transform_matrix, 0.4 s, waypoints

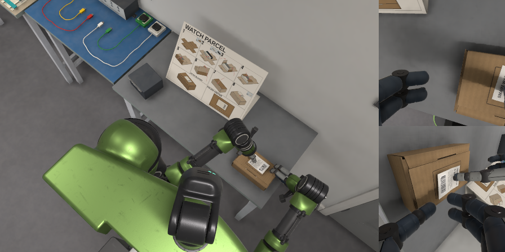R 465 -84 105, 19 72 -67, -3 69 73, 15, tips 0 -16 145, 12 15 146, -12 15 147. L 458 100 85, 17 25 -95, 6 -97 -24, 96, tips 0 90 138, 12 -23 131, -12 -25 131. Base. Camera -10 -25 1349, 30 25 -92, 65 -76 1
right matrix: -0.981 -0.029 0.191 0.465 0.119 0.687 0.717 -0.084 -0.152 0.726 -0.670 0.105; gripper: 0.015; thumb: 0.000 -0.016 0.145; index: 0.012 0.015 0.146; middle: -0.012 0.015 0.147
left matrix: 0.984 0.058 0.168 0.458 0.014 -0.968 0.251 0.100 0.178 -0.245 -0.953 0.085; gripper: 0.096; thumb: 0.000 0.090 0.138; index: 0.012 -0.023 0.131; middle: -0.012 -0.025 0.131
base: 0.000 0.000 0.000

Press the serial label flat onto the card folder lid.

right matrix: -0.955 -0.103 0.278 0.466 0.091 0.790 0.606 -0.155 -0.282 0.604 -0.745 0.165; gripper: 0.014; thumb: 0.000 -0.017 0.145; index: 0.012 0.016 0.146; middle: -0.012 0.016 0.147
left matrix: 0.985 0.029 0.171 0.459 0.007 -0.992 0.124 0.068 0.173 -0.121 -0.978 0.085; gripper: 0.095; thumb: 0.000 0.089 0.138; middle: -0.012 -0.024 0.131
